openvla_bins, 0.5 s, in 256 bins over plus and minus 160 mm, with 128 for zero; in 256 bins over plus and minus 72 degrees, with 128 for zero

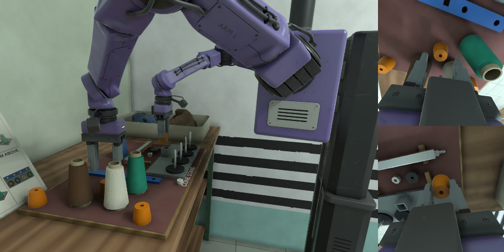R -105 31 981, -3 97 23, 22 -22 95, 34. L -214 105 617, -3 97 23, 100 4 -8, 51. Base. Camera 341, 3 -97 -23

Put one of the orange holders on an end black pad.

196 99 108 128 127 128 70 128 128 128 128 128 128 137 128 128 128
